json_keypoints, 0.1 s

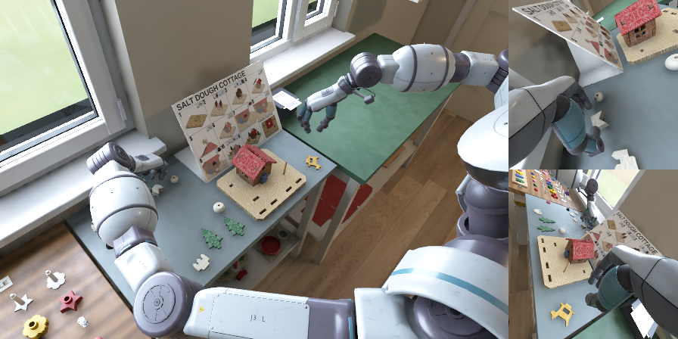R 641 -268 173, 1 1 -100, 70 71 2, 21, tips 21 37 153, 30 78 155, 6 79 154. L 910 234 30, 0 0 -100, -33 94 0, 28, tips 24 -25 135, 24 -92 141, 9 -54 92. Base. Camera 226 533 926, 42 -50 -75, -72 -69 6
{"right": {"points": [639.9, -269.0, 293.4, 627.0, -282.1, 173.1, 655.7, -252.9, 173.7], "thumb": [21.2, 37.4, 153.1], "index": [30.4, 78.4, 154.8], "middle": [6.1, 79.0, 154.1]}, "left": {"points": [910.2, 234.4, 150.1, 902.4, 256.9, 30.1, 918.5, 211.5, 30.1], "thumb": [24.3, -24.8, 134.7], "index": [23.9, -92.5, 140.8], "middle": [8.8, -54.2, 92.3]}, "base": [0.0, 0.0, 0.000]}

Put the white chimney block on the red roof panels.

{"right": {"points": [639.9, -268.8, 293.4, 627.1, -281.9, 173.1, 655.6, -252.8, 173.8], "thumb": [21.1, 37.9, 153.2], "index": [30.3, 77.8, 154.2], "middle": [6.1, 79.1, 154.0]}, "left": {"points": [910.1, 234.5, 150.0, 902.8, 255.7, 30.0, 918.0, 213.0, 30.1], "thumb": [24.4, -27.2, 133.3], "index": [24.2, -91.3, 135.1]}, "base": [0.2, -0.1, 0.000]}
